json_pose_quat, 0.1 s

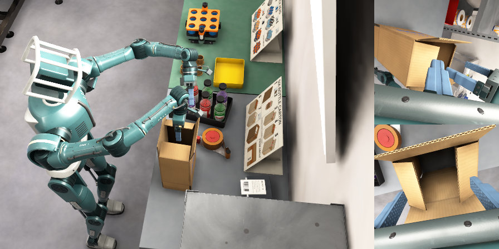R 551 -14 1241, -1 -1 -100, -3 -100 1, 110. L 585 117 1250, 11 -74 -67, -3 -67 74, 0. Base. Camera 721 -1047 2703, -8 58 -81, 99 11 -2
{"right": {"position": [0.551, -0.014, 1.241], "rotation": [0.004, 1.000, -0.014, -0.004], "gripper": 0.110}, "left": {"position": [0.585, 0.117, 1.250], "rotation": [0.405, 0.912, 0.011, 0.057], "gripper": 0.000}, "base": [0.000, 0.000, 0.000]}

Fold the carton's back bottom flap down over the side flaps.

{"right": {"position": [0.532, -0.012, 1.229]}, "left": {"position": [0.609, 0.100, 1.246], "rotation": [0.404, 0.911, 0.017, 0.075], "gripper": 0.001}}
